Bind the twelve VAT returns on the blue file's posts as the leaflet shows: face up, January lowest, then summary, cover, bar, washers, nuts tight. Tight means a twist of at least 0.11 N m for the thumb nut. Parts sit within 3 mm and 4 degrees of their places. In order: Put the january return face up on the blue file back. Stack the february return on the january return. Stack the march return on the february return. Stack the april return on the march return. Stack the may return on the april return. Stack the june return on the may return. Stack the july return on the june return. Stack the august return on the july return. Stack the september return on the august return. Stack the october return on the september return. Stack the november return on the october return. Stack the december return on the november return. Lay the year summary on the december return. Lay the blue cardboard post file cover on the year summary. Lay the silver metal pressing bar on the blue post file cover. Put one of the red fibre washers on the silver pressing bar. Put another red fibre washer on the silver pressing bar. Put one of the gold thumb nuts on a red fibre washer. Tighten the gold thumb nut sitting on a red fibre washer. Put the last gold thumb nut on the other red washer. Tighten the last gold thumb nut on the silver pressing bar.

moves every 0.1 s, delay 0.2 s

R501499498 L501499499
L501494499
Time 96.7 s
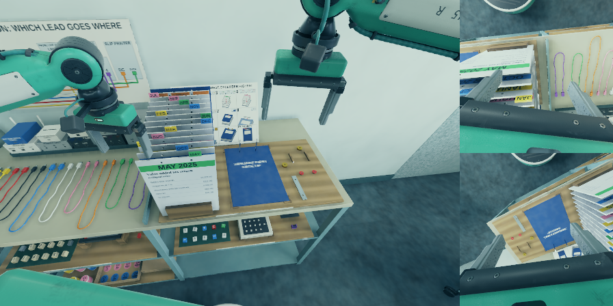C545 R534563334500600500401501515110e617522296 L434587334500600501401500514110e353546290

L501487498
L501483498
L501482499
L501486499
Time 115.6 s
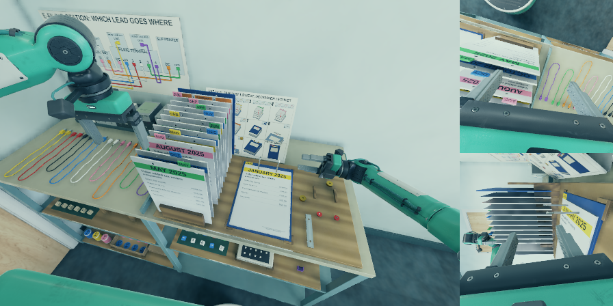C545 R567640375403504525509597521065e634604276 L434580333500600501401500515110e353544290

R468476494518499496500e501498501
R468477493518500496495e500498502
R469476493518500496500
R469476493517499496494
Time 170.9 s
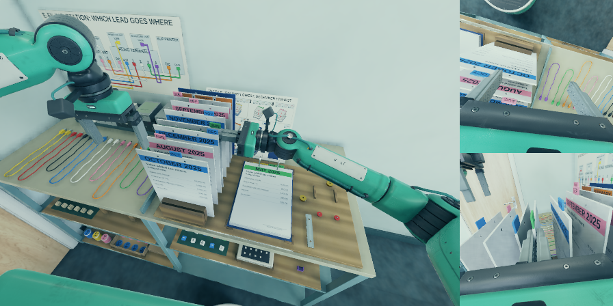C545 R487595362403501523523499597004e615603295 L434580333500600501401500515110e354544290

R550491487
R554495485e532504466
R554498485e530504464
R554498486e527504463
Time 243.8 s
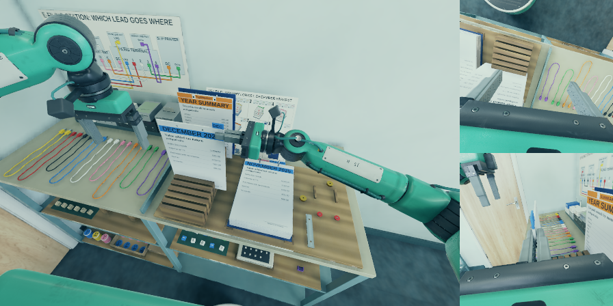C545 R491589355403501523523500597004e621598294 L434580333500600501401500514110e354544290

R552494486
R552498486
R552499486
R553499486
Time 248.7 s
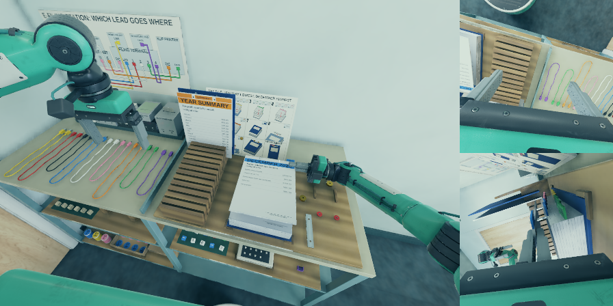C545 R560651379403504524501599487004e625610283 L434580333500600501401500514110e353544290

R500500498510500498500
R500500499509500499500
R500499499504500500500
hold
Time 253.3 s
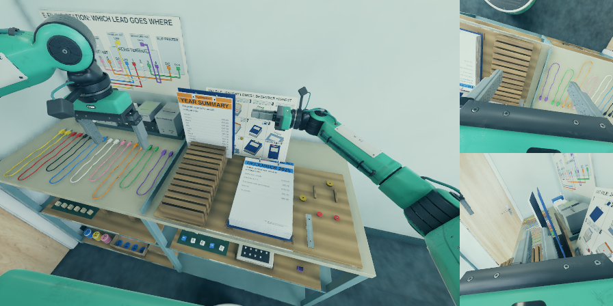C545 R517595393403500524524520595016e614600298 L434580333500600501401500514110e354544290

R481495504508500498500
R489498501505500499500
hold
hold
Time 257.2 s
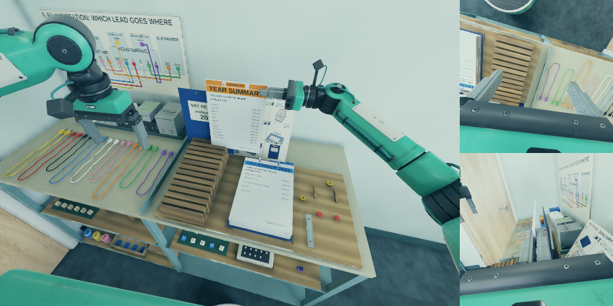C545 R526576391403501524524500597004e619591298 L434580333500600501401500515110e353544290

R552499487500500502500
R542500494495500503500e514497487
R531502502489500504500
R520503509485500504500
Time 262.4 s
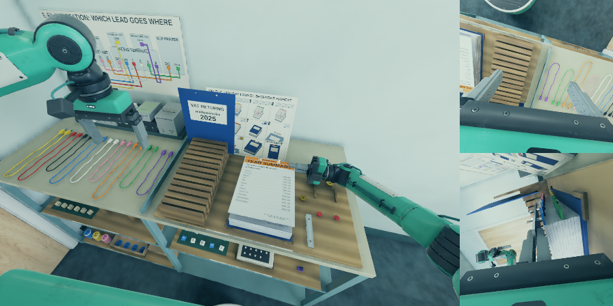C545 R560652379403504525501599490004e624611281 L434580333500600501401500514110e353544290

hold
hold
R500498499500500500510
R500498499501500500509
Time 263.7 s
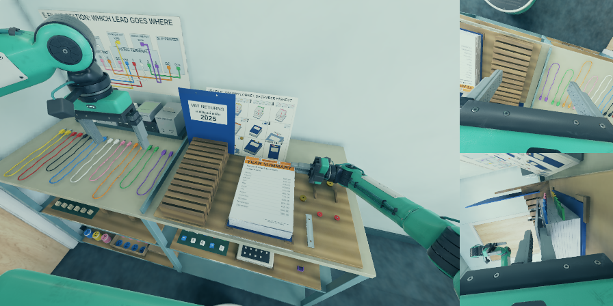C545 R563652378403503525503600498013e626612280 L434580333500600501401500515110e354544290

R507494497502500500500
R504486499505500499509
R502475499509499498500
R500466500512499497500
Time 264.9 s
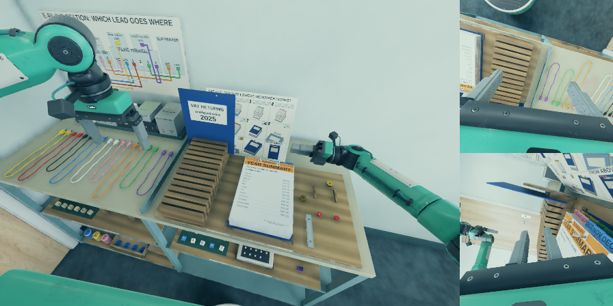C545 R556628383403502525513589543025e630605281 L434580333500600501401500515110e353544290

R473475510518500496500
R474475511518500496500
R474475510518500496500
R474474510518499496500
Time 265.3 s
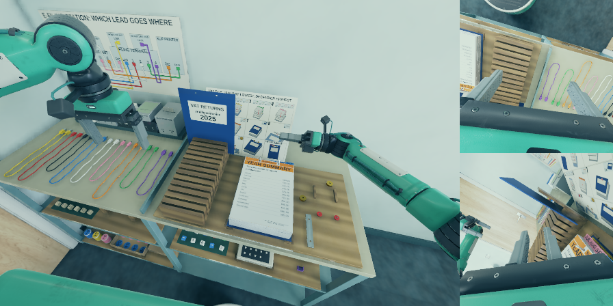C545 R545617388403502525518573566025e626603286 L434580333500600501401500514110e353544290

R474475510518500496500
R474476510518500496500
R474475510518500496500
R474475510518500496500
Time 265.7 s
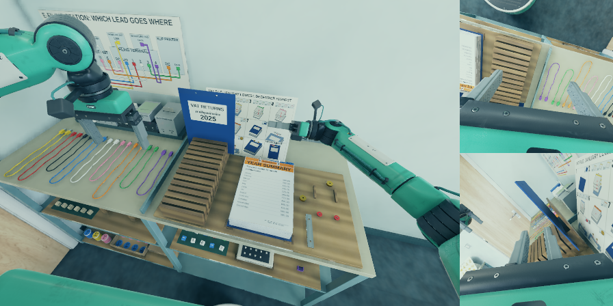C545 R533607393403501524521551583025e620602293 L434580333500600501401500515110e354544290

R474475510518500495500
R474475510518500496500
R472480509517500496500
R471487508515500496500
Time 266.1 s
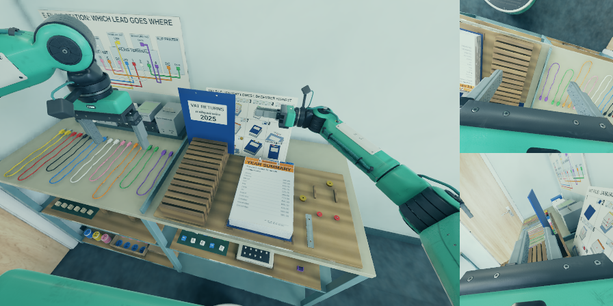C545 R521596398403501524523525594025e612599299 L434580333500600501401500515110e354544290

R477493506510500498500
R485496503506500499500
R494498500
R499498498501500500500
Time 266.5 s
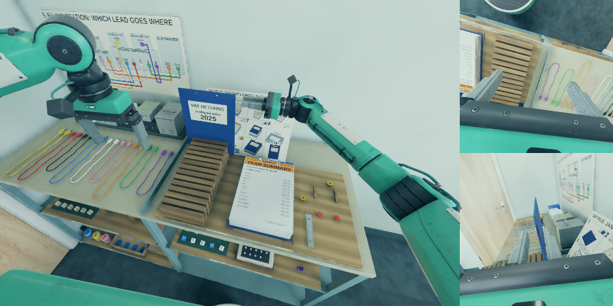C545 R509590402403500523523503597025e603598305 L434580333500600501401500514110e354544290

R501499498
hold
R500499499
R497499500
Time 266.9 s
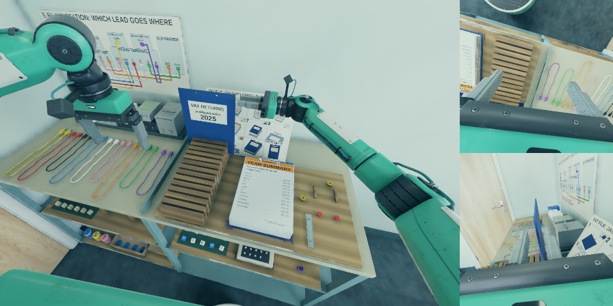C545 R507590402403500523523500597025e601598306 L434580333500600501401500515110e354544290

R492499501
R486499502
R482499503
R483499503
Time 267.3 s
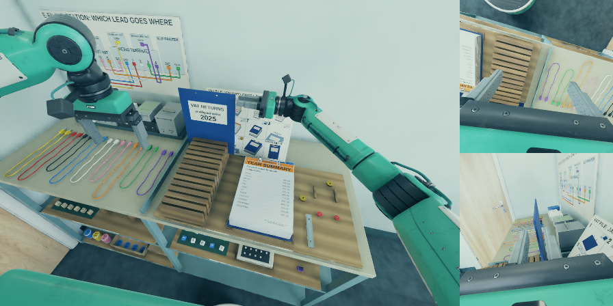C545 R505590403403500523523500597025e600598307 L434580333500600501401500515110e354544290

R489499501
R496499499e496496503
hold
hold
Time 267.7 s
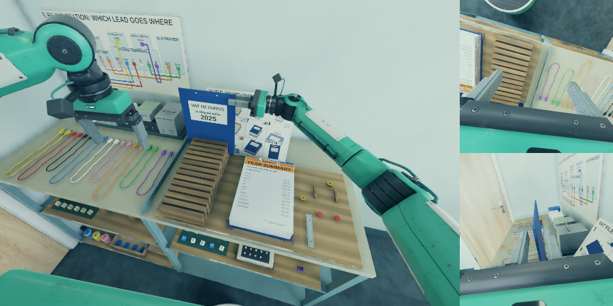C545 R499590404403500523523500597025e594597309 L434580333500600501401500514110e354544290

R501499499500500500475
R500499499
hold
hold
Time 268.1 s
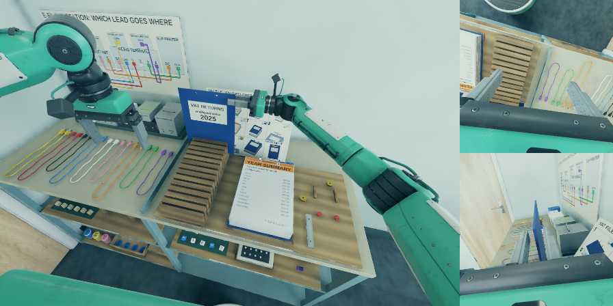C545 R498590405403500523523500597013e594597309 L434580333500600501401500515110e354544290

R501497498
R503491498
R507482497
R517472494
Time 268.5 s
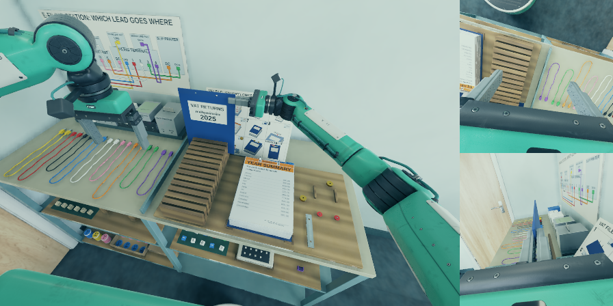C545 R498590404403501524524500597004e595596309 L434580333500600501401500514110e354544290

R527468491
R539473489
R548481487
R553490486
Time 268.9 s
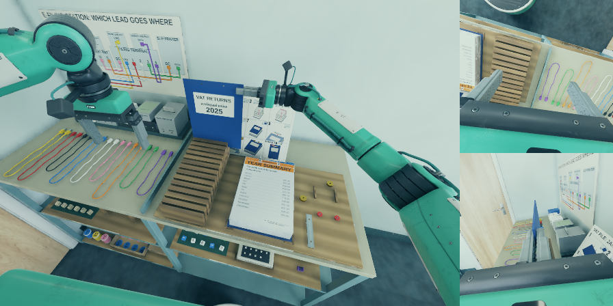C545 R507579402403501524524500597004e602591308 L434580333500600501401500515110e354544290

R553496485
R553499485
R553499486e526500480
R553499486e524499480
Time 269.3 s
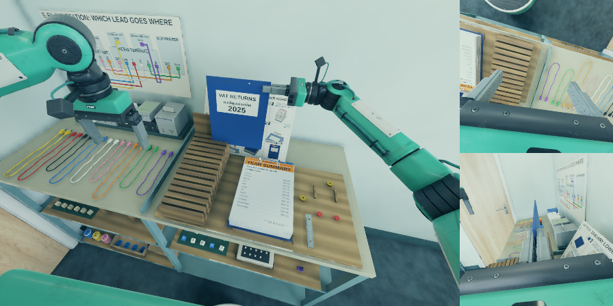C545 R529576397403501524524500597004e616591300 L434580333500600501401500515110e353544290

R551499487500500501500e521499481
R541500493494500502500
R529502501488500504500
R517503507485500505500
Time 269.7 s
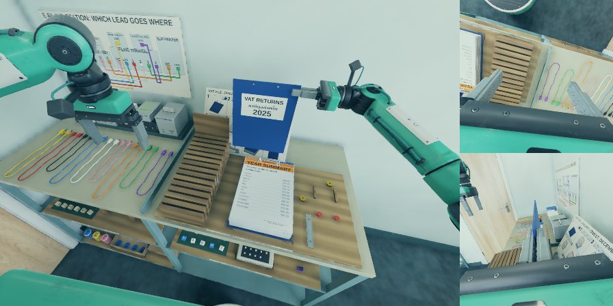C545 R551576392403501524524502597004e628590291 L434580333500600501401500514110e353544290

R512504510483500505500
R510506510482501504500
R510509508482501504500
R510511507483501505500
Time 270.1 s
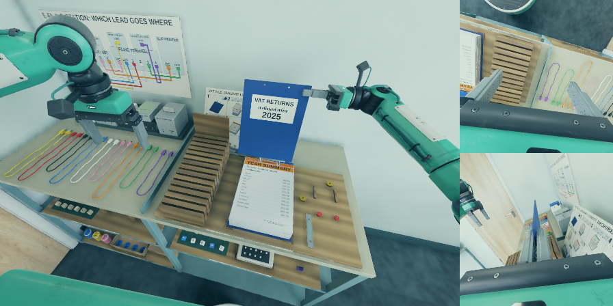C545 R559578395403501523522527594004e629588291 L434580333500600501401500514110e353544290

R510514506483501505500
R509518505482501505500
R507520504482501505500
R505523502482501505500
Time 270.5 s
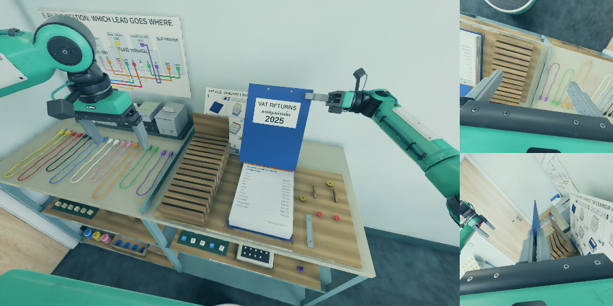C545 R564584399403501524521553582004e627588293 L434580333500600501401500515110e353544290

R503525500482500505500
R501527498482500504500
R500529497482501504500
R499531494482501505500
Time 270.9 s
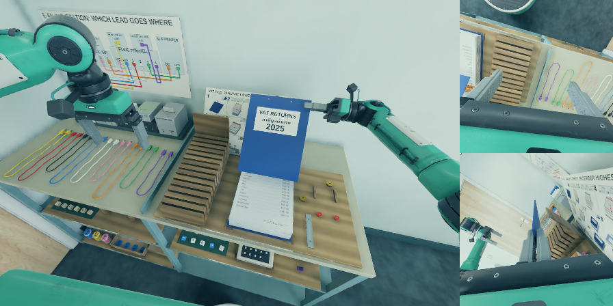C545 R565595400403501524517575564004e625590294 L434580333500600501401500515110e353544290

R499533491482500505500
R499535488481500505500e499510496
R498536486481500505500
R497537483482500504500
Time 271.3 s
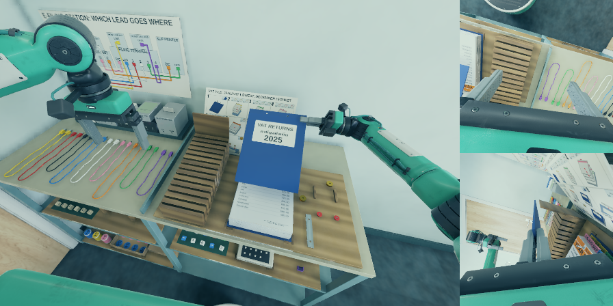C545 R565610398403502524512590541004e624595292 L434580333500600501401500515110e353544290

R496537480482500504500
R495539477482500505500
R495538475482500505500
R495536474483500504500
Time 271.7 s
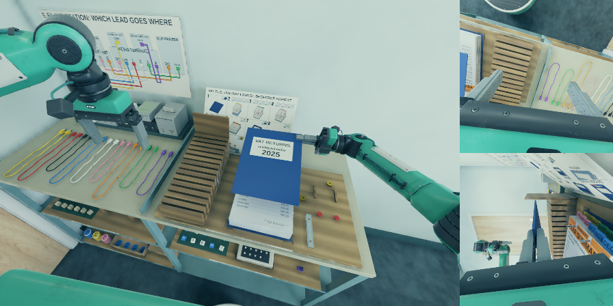C545 R564627390403503524506599514004e626600288 L434580333500600501401500514110e353544290

R495531476485500504500
R496522483489500503500
R498513489493499502500
R499505494
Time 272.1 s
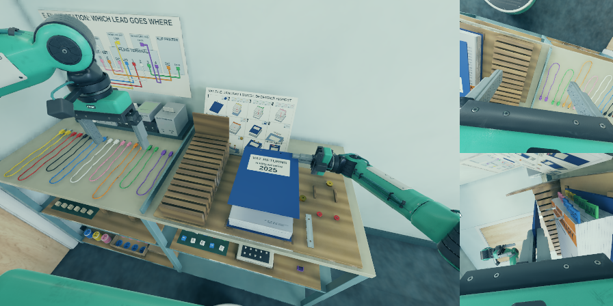C545 R561642380403503524501600490004e628607282 L434580333500600501401500515110e353544290

R500501498499500501500
hold
hold
R500501498
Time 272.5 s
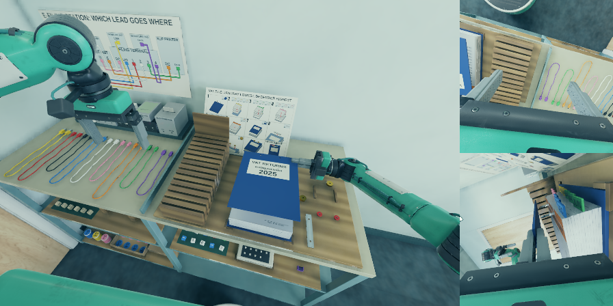C545 R561645379403503524500599486004e628608280 L434580333500600501401500514110e353544290

R500504498
R500506498
R500507499499501501500
R500509500
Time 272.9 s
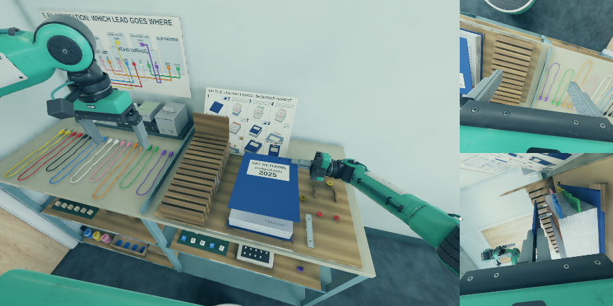C545 R561646379403503524500599486004e627609280 L434580333500600501401500515110e353544290

R500509500
R499507500
R500505499
R500502497501500500500
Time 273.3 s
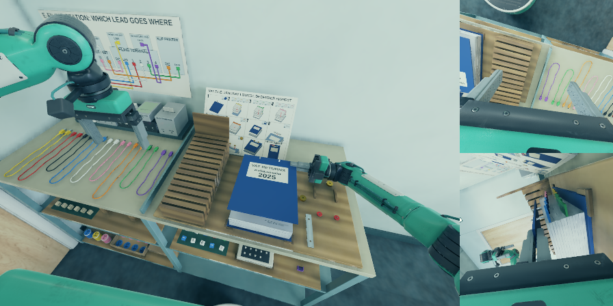C545 R561650379403503524500599486004e625611281 L434580333500600501401500515110e353544290

R499501496503500499500
R500499497507500499500
R500500498509500499500
R500499499506500499500
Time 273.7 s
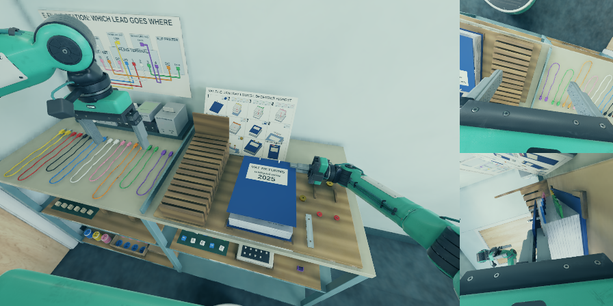C545 R561652378403503525501599490004e625612281 L434580333500600501401500515110e353544290

R500499499
hold
hold
R500499499500499500510
R500499499500499500509
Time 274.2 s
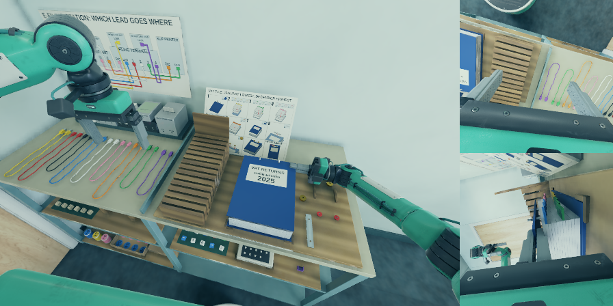C545 R561652379403503525503600498004e624613280 L434580333500600501401500514110e353544290

hold
hold
R502502498
R505500497
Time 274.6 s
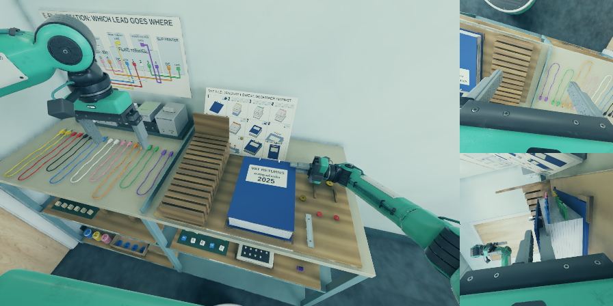C545 R561651379403503524502600498011e624613281 L434580334500600501401500514110e354544291

R512499496
R520499494
R522500493
R517500494
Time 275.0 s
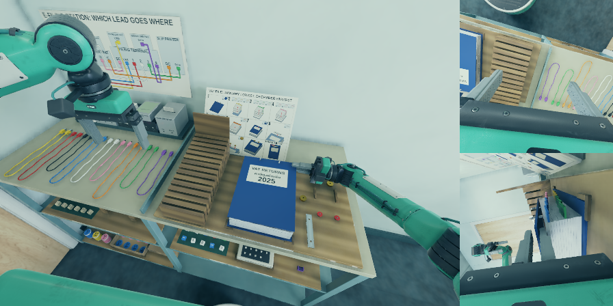C545 R564651378403503524502600498012e625612280 L434580333500600501401500515110e354544290

R510499497
hold
hold
hold
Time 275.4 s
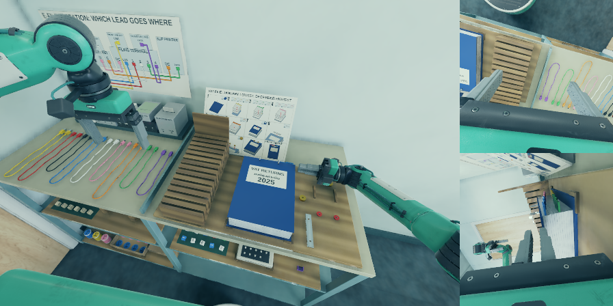C545 R570651376403503524503600498013e627611278 L434580333500600501401500514110e353544290

hold
R500492496500500500512e505494499
R499486492500500498522
R499487485499500493500
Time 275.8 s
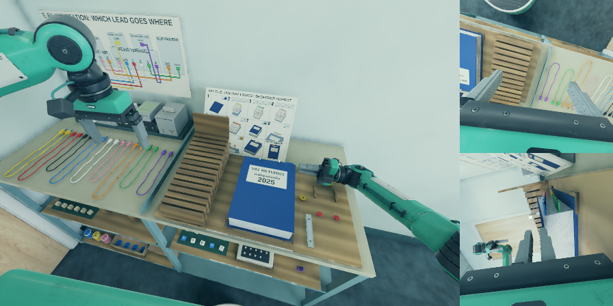C545 R570651376403503524503600497013e627611278 L434580333500600501401500515110e353544290

R498492479497500488500
R498498477497500485500
R498503477496499483500
R498507477496499482500
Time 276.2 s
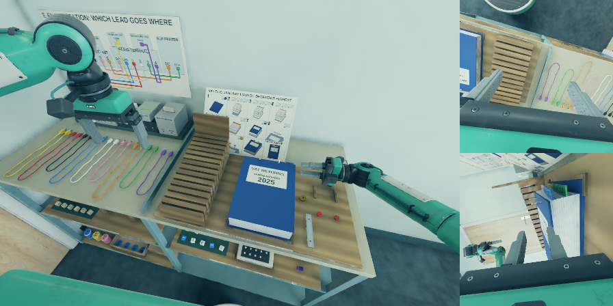C545 R569647370404516524515599495035e636604273 L434579333500600501401500515110e353544290

R498506477496499482500
R498506477496499482500
R499506477496499482500
R499506476496499483500
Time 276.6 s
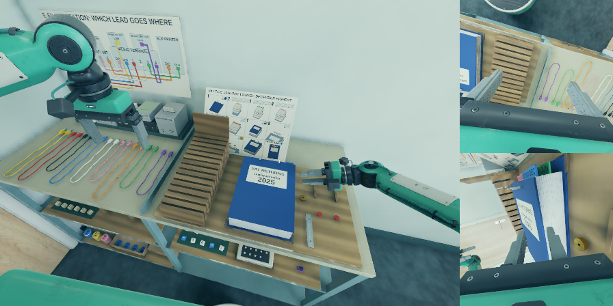C545 R568650360412542522541591489035e645593267 L434580334500600501401500514110e353544290

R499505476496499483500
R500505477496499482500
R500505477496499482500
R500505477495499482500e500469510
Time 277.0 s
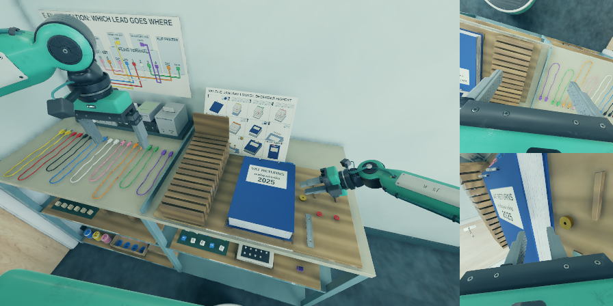C545 R567653350426565518563576485035e649582266 L434580334500600501401500515110e353544291

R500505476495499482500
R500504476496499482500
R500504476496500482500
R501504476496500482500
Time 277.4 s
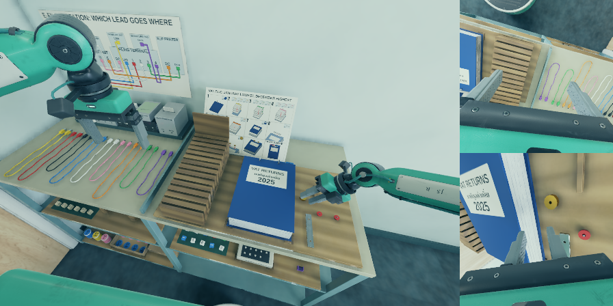C545 R568655340446583512581555482035e650569269 L434579334500600501401500514110e353544291

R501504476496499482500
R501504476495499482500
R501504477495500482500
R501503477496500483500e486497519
